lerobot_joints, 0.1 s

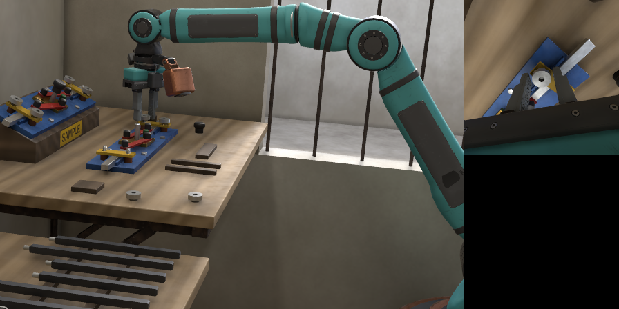R joints -2 29 66 0 84 -147, 945 38 49, 0 0 -100, -50 -86 0, 35. Camera 250 1839 447, 24 -94 -24, -96 -26 7
{"j1.pos": -2.4, "j2.pos": 29.3, "j3.pos": 66.2, "j4.pos": 0.0, "j5.pos": 84.1, "j6.pos": -147.3, "grip.pos": 32}

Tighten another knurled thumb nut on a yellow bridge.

{"j1.pos": -2.5, "j2.pos": 29.2, "j3.pos": 66.2, "j4.pos": 0.1, "j5.pos": 84.2, "j6.pos": -147.1, "grip.pos": 32}
